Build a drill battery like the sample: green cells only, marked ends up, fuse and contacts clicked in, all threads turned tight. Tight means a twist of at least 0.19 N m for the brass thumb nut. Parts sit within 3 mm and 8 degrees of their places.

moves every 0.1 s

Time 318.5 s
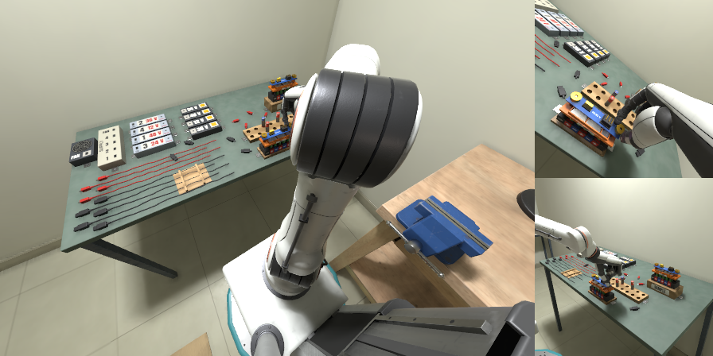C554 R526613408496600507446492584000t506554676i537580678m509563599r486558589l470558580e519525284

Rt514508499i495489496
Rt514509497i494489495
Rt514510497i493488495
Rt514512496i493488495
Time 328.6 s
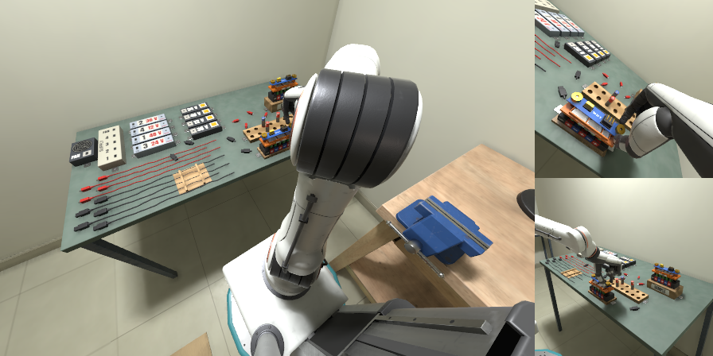C554 R525613407496600507446492584014t520542676i523590678m510563599r486558588l469558580e519525284

Rt484506500i514495500
Rt486509500i513492500
Rt495510499i506491499
Rt505512499i498489498
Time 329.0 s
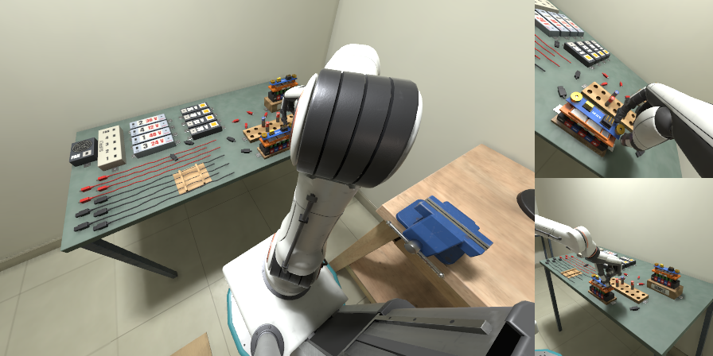C554 R526613408496600507446492584000t504552676i540583678m510563599r486558588l469558580e519525284

Rt511514498i493484495
Rt514510499i493486496
Ri495489496
Rt513509499i494489496
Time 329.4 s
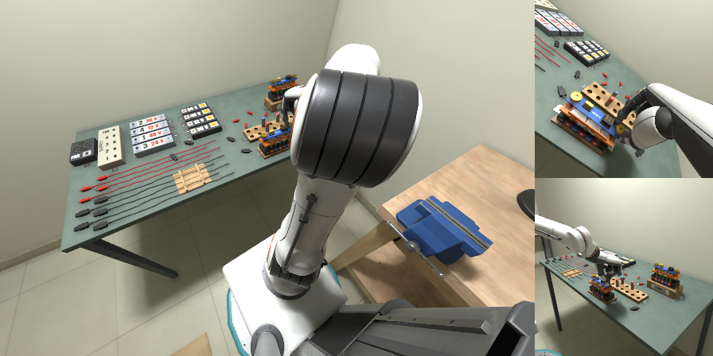C554 R526613408496600507446492584000t507553677i536580679m510563599r486558588l469558580e519525284

Rt514509498i494489495
Rt515510497i494488495
Rt515511496i494488495
Rt515513495i494487494
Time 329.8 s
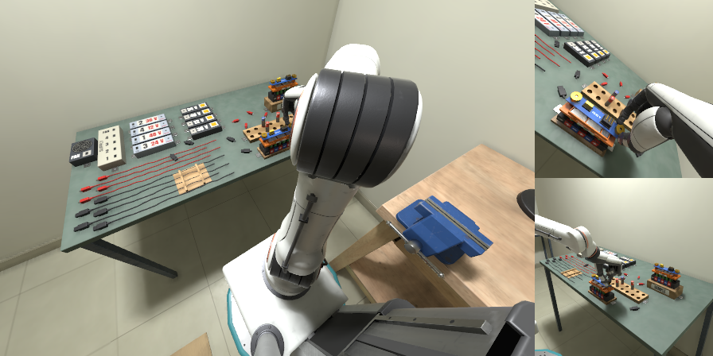C554 R526613408496600507446492584004t512549677i529585679m510563599r486558588l469558580e519525284

Rt515514495i495486494
Ri497484494
Rt506499500i497500500
Rt503497500i499502500
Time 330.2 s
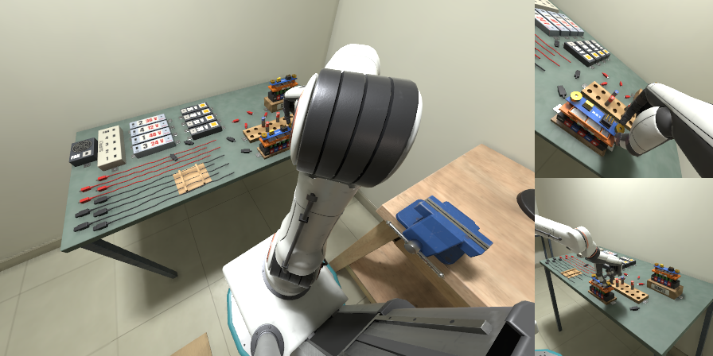C554 R526613408496600507446492584009t520545677i522587679m510563599r486558588l469558580e519525284

Rt502495500i500504500
Rt499497500i502503500
Rt492500500i508501500
Rt485504500i513496500
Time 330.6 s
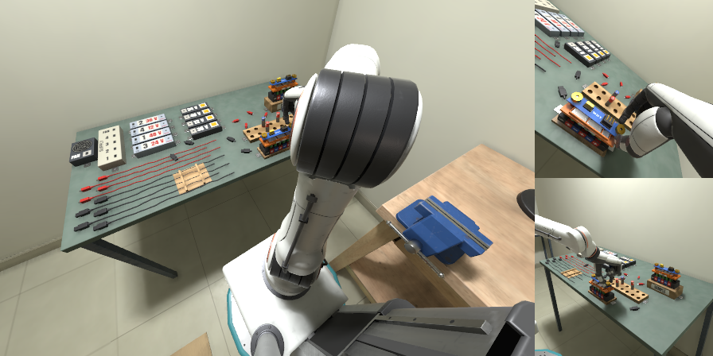C554 R525613407496600507446492584013t516543677i528590679m510563599r486558588l469558580e519525284

Rt484508500i514492500
Rt490509499i508492499
Rt501511499i501490498
Rt509513499i494486496
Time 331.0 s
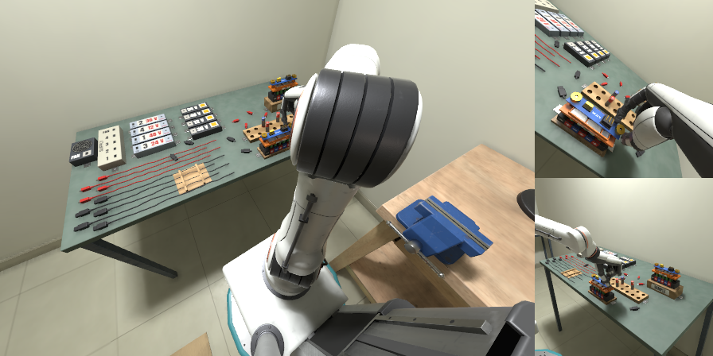C554 R526613408496600507446492584000t504553676i539582678m510563599r486558588l469558580e519525284

Rt512514498i492483495
Rt513509499i494488496
Rt514508499i495489496
Rt514509498i495489495
